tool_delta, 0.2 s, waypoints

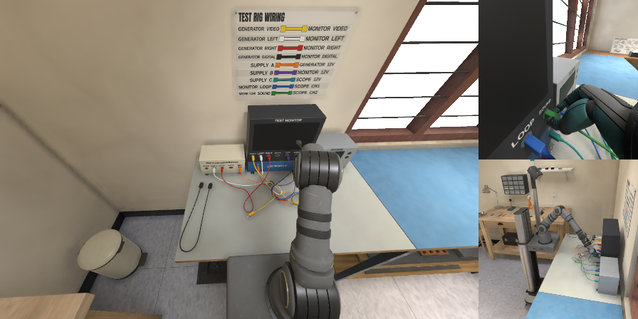R 356 583 607, -9 74 67, 99 0 13, 2, tips 14 30 104, 13 52 106, 6 38 53. Base. Head -3 45. Camera 718, 0 71 71, 100 0 0

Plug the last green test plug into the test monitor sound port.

R500500499500500500502t500498500i500501499m500500501 B500500500 E499500
